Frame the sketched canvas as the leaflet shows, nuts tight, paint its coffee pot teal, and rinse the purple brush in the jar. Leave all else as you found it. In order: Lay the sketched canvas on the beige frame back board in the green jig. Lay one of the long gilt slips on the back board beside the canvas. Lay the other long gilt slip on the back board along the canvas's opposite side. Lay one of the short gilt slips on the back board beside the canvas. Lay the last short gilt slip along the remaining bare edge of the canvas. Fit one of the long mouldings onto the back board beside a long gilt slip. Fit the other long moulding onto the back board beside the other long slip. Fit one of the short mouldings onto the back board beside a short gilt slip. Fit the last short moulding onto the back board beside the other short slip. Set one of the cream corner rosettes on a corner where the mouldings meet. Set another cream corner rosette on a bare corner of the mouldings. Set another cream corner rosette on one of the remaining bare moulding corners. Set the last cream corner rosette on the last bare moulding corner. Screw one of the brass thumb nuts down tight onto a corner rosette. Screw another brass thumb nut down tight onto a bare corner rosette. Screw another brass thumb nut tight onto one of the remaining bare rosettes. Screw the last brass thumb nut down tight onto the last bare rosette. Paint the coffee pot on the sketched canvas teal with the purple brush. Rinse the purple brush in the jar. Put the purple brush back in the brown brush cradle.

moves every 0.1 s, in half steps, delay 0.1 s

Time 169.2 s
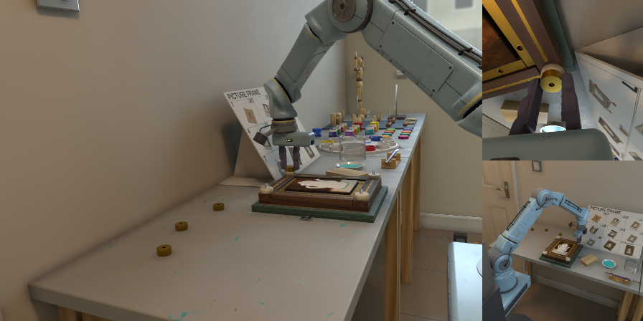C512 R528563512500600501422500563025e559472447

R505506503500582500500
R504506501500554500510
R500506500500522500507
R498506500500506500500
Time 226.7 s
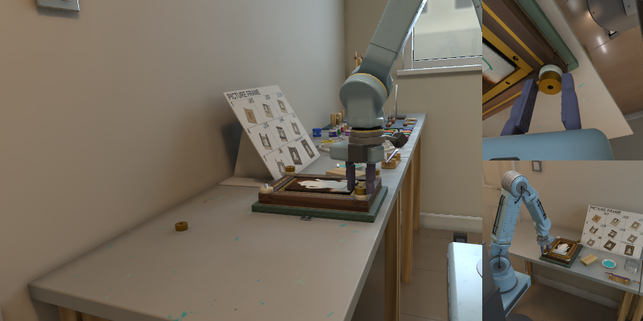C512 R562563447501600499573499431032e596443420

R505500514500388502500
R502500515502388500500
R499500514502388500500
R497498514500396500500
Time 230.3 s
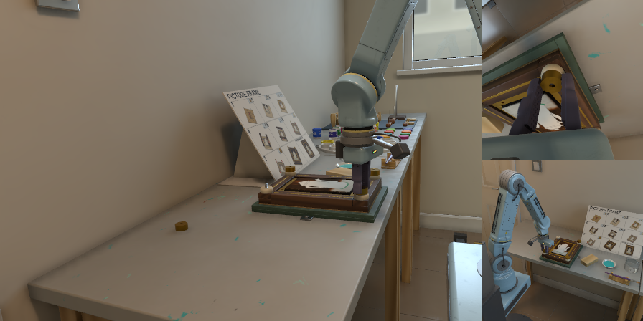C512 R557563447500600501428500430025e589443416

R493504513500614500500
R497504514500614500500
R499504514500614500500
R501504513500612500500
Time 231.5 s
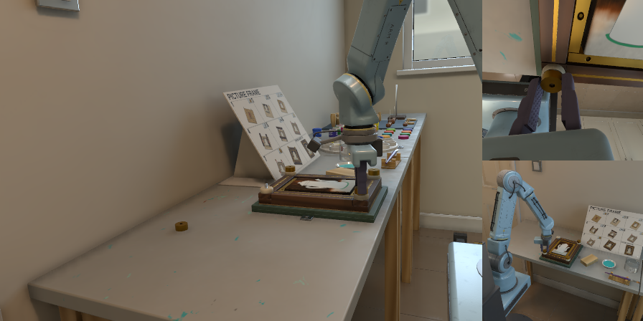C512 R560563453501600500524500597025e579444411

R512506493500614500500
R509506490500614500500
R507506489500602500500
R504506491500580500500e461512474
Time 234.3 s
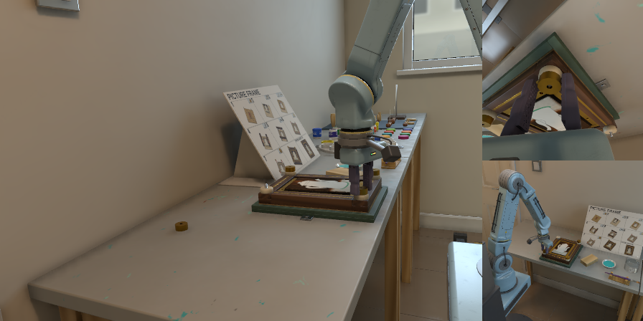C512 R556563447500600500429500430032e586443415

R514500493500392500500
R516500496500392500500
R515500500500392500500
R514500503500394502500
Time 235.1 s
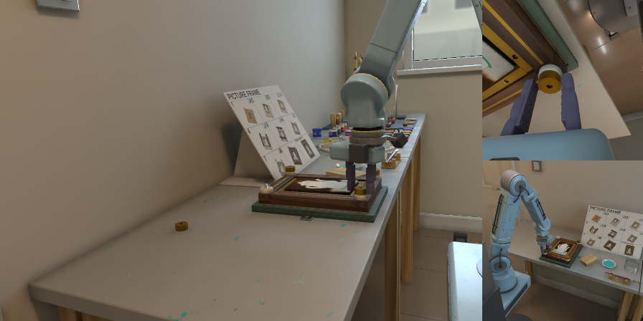C512 R562563447500600500574500433032e595443419

R507500514500392500500
R502500515500394500500e524506527
R500500515500388500500
R497500514500396500500
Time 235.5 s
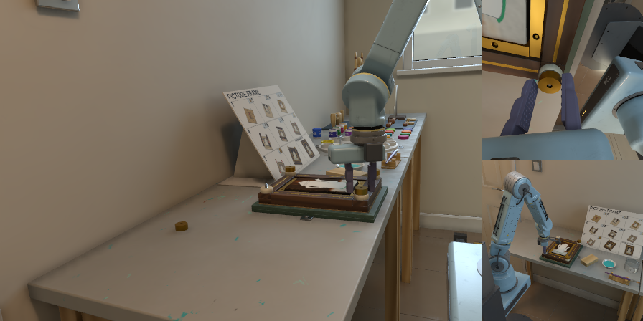C512 R563563450500600500600500509032e599443424

R495500511500410500500
R496500507500434500500
R497500503500466500500e513506516
hold
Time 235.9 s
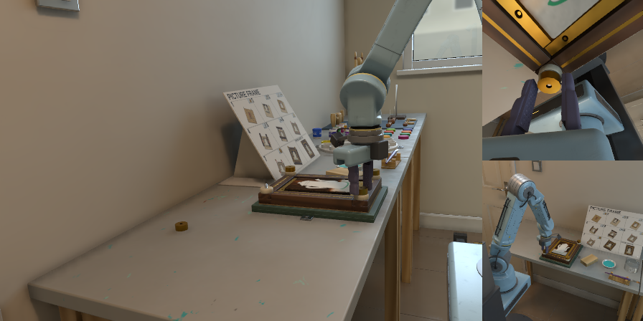C512 R562563452500600500577500563032e603445428

hold
R500500500
hold
R500500500500500500500
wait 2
R498500500500494500500
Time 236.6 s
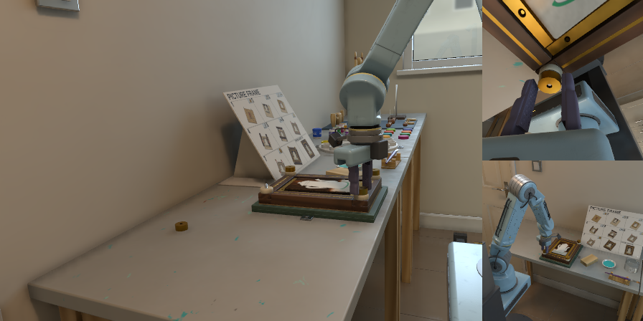C512 R562563452500600500577500564032e604445430

R496498499500490500468
hold
hold
hold
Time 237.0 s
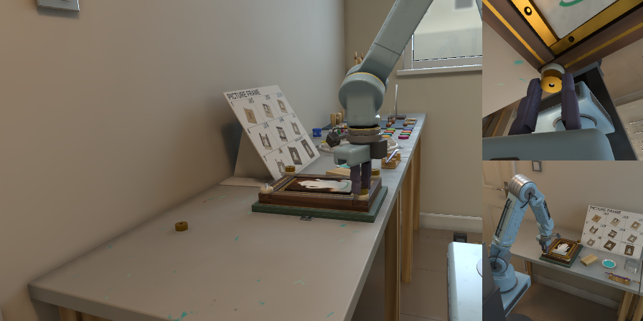C512 R562563452500600500574500568026e604445430

hold
R500500500
R500500500500504500500
R503500497500530500500
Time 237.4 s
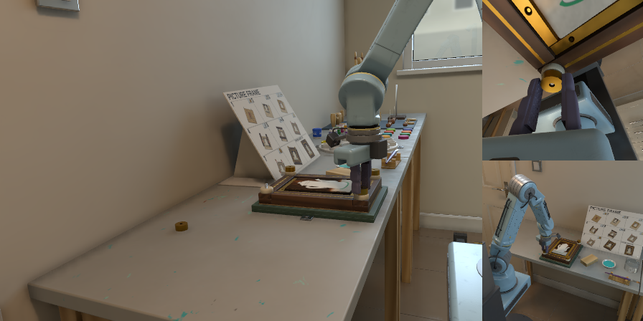C512 R562563452500600500574500567025e604445430

R503502495500560500500
R504502491500586500500
R503502488500602500500
R501502488500610500500
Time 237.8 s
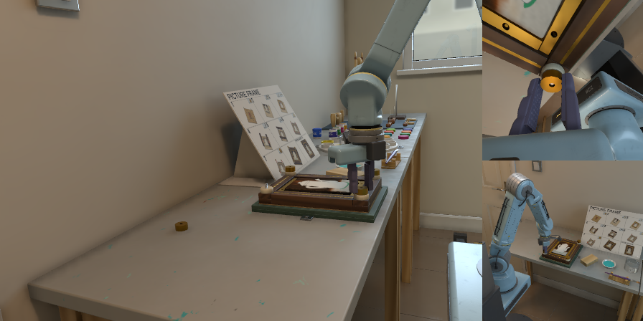C512 R562563450500600500597500524025e601444427

R499502487500614500500
R495502486500612500500
R493502488500608500500
R492502490500608500500
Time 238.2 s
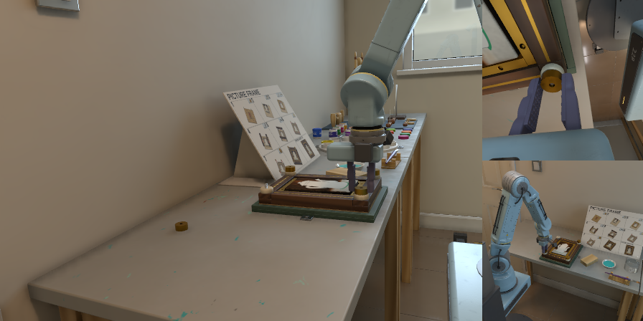C512 R562563448500600500583500444025e597443421

R490502491500608500500
R489502495500608500500
R486502497500608500500
R488502499500606500500
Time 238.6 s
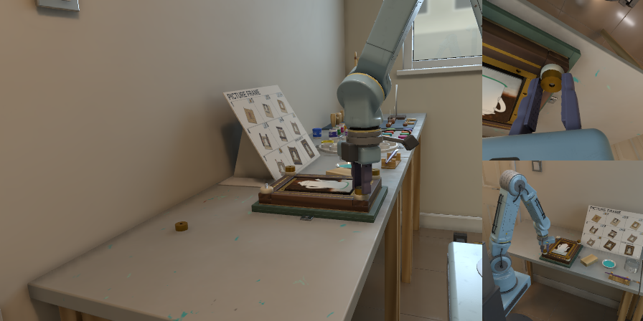C512 R560563446500600500516500401025e593443418

R487504501500608500500
R487504503500608500500
R488504505500610502500
R490504508500612502500
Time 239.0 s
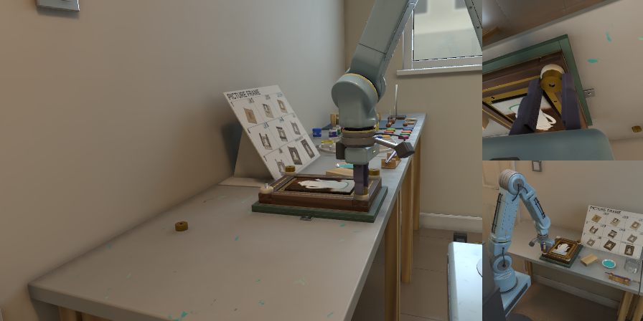C512 R557563447500600500439500421025e589443416

R491504510498614500500
R495504513498616500500e483504502
R497504514500620502500
R501504513500620502500
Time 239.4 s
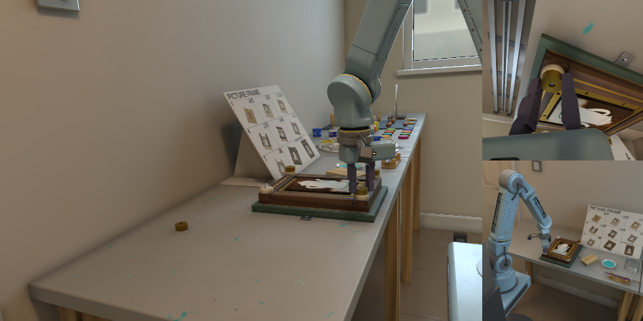C512 R556563449500600500400500495025e585443415

R503504513500620500500
R505504512500616500500
R508504510500618500500
R511504507500620500500
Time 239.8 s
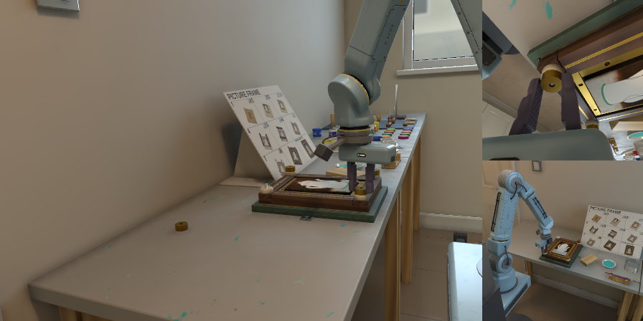C512 R557563452500600500434500575025e581444413

R511506505500618502500
R512506501500616502500
R513506499500618500500
R513506497498618500500
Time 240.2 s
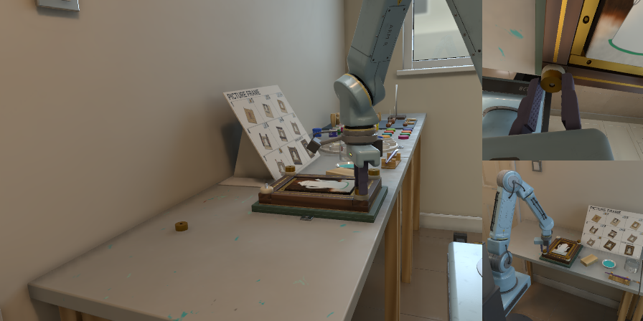C512 R560563453500600500516500599026e578444410

R512504495498602500500
R508504494500582500500e488502489
R503504495500548500500
R501502496500518500500
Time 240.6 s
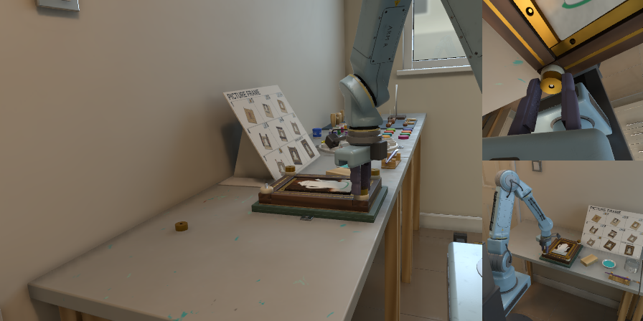C512 R562563452500600500574500567026e574445407

R500502498
hold
hold
R500502500500502500510
R500502500500502500504
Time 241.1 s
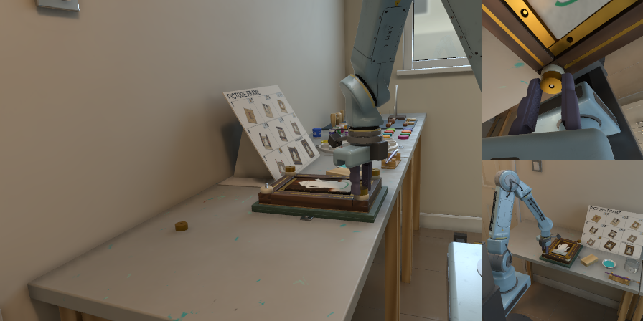C512 R562563452500600500577500564026e574445407

hold
R500496498
R500490498
R500484500
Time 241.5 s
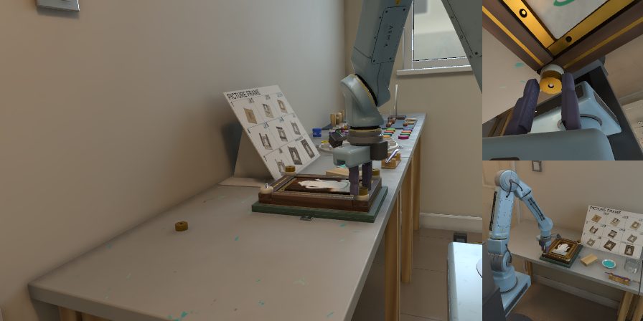C512 R562563452500600500577500563030e574445406

R498478501500496500500
R492474500500492500500
R482476499500484500500
R465484499500470498500
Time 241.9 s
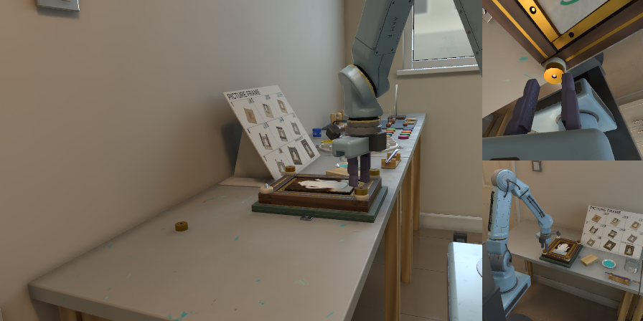C512 R561558452499600500574500567030e578443404

R449492497500454498512
R435498496500442500500
R426502498498434500500
R424504497500432500500
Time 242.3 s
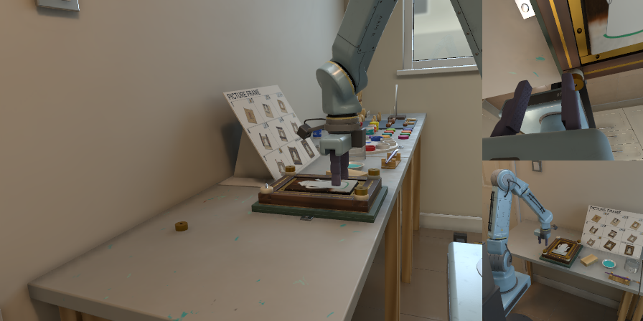C512 R549556451500600500545500589042e576444403

R422502497500432500500
R423502495500432502500
R422504497500432502500
R422502497500430500500
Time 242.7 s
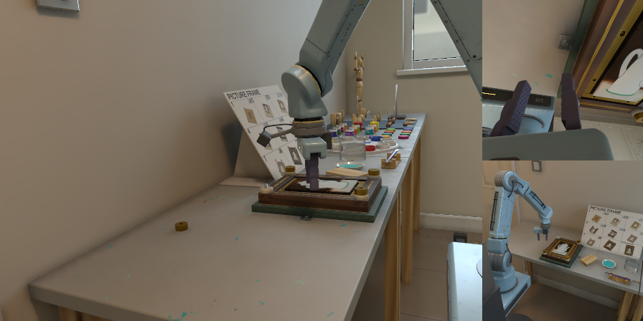C512 R532557451500600500494500600042e568447405

R425502495500434500500
R422504497500432500500
R422502497500430500500
R422502497500430502500
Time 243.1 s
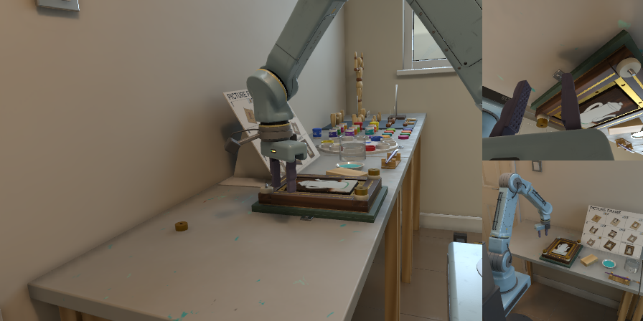C512 R515558450501600500445500584042e560452408

R425502495500432502500
R422504497500432500500
R422504497500432500500
R422502497501432502500
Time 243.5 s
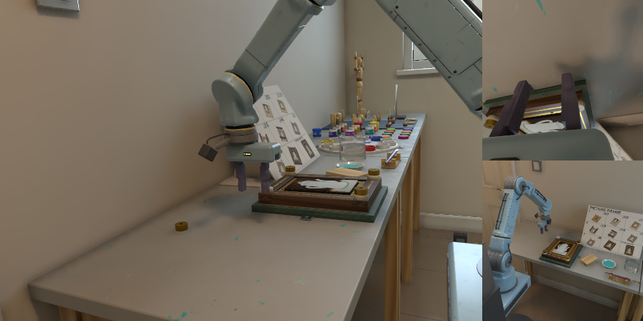C512 R498558449501600500411501545042e553457412

R424502497501432502500
R423502495500432500500
R424504497500434500500
R422502497500432502500
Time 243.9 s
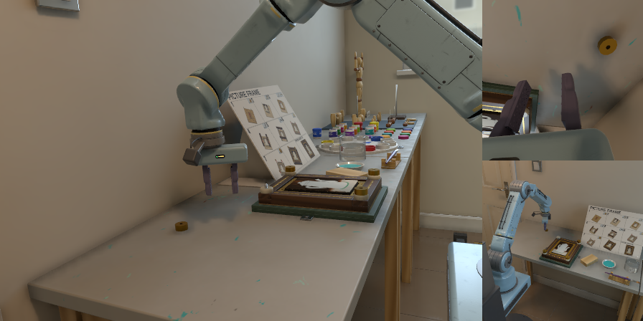C512 R481559449501600500400501495042e545465417

R427506496500434502500
R433510497500438502500
R447518497500452500500
R473528499502476500500e482530514
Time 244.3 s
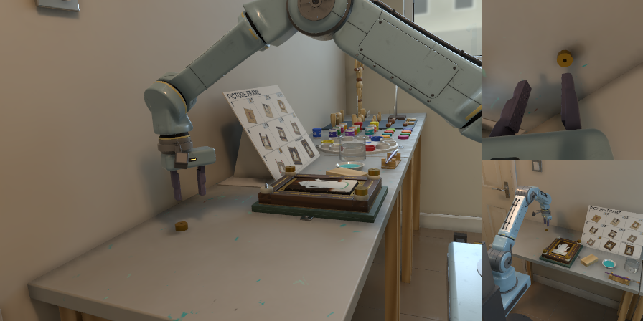C512 R465560448500600500414500449042e536475422

R492526498
R500514500
R500502500500500500500
R500500500
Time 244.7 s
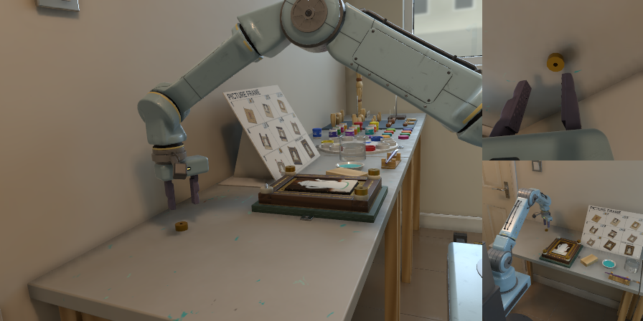C512 R463564448500600500418500443042e534480423

hold
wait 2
R498506501500508500492
R496512501500516500500
R493522502498526500500
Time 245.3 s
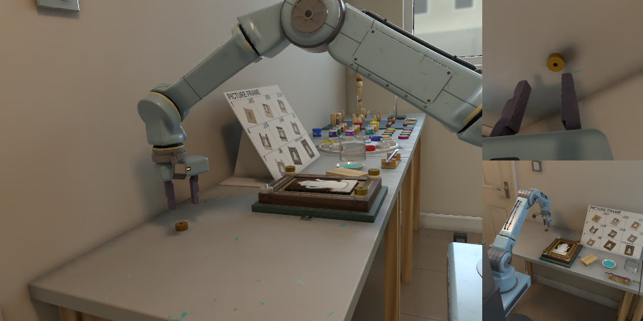C512 R463565448500600500416500445040e533480423

R493530504498534501500
R493534504500526500500
R498530501500514500500
R500526500
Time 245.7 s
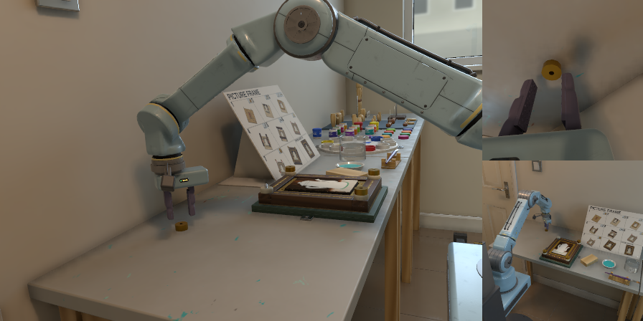C512 R462571449500600500407500463034e530484423

R504520501
R502514500
R501510502
hold
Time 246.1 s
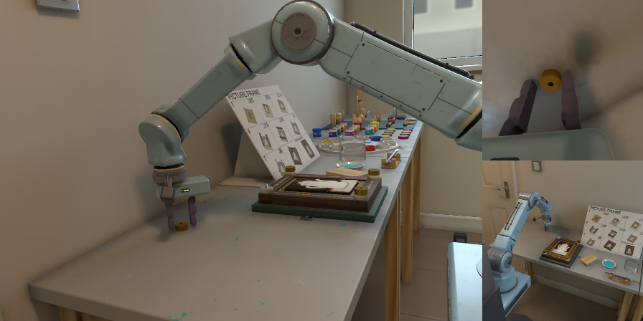C512 R462575449500600500406500465034e529486424

R502502500500500500466
hold
hold
hold
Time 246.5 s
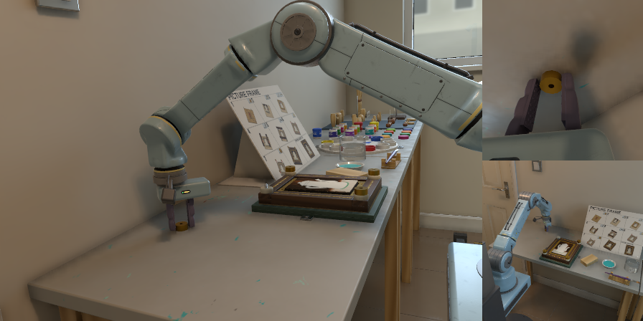C512 R462576449500600499406500465026e529486424

hold
hold
hold
hold
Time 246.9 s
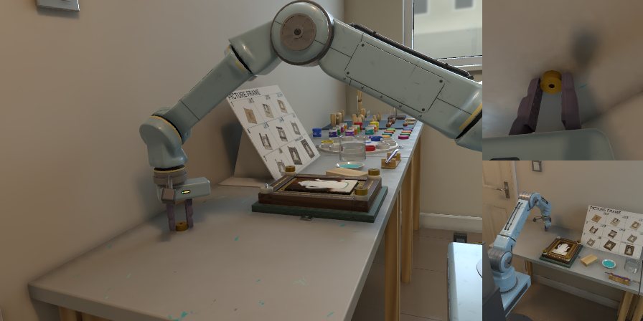C512 R462576449500600499406500465025e529486424

R500482500
R502464500
R510438502
R519422507500498500500
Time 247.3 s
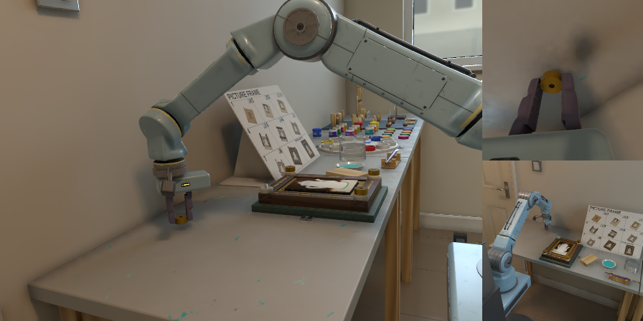C512 R463571449500600500406500465025e530484423

R530428512500484500500
R535446515500466500500
R536472513500448500500
R536490513500434500500
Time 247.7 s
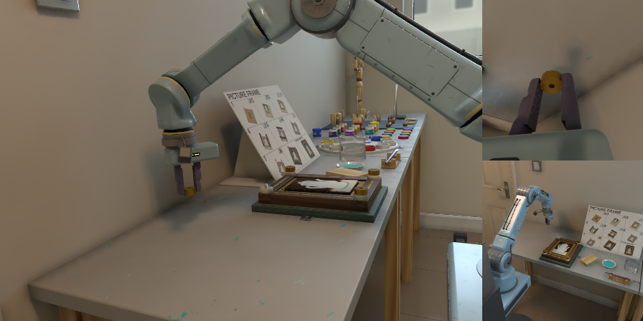C512 R469557452500600499414499449025e538475424

R537500516500428500500
R535500515502428500500
R536500513502428500500
R536500513500428500500
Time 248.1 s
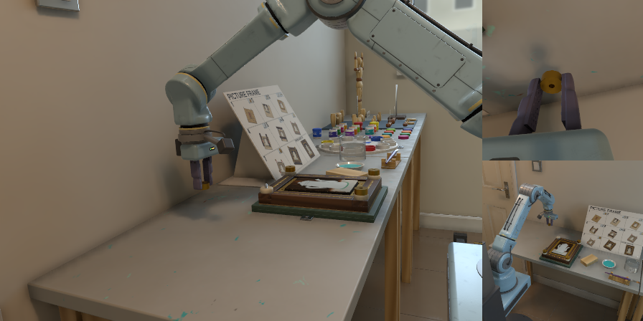C512 R477557455500600500453500412025e545470428

R535500515500428500500
R538500514500428500500
R538500514500426500500
R535498515500428500500
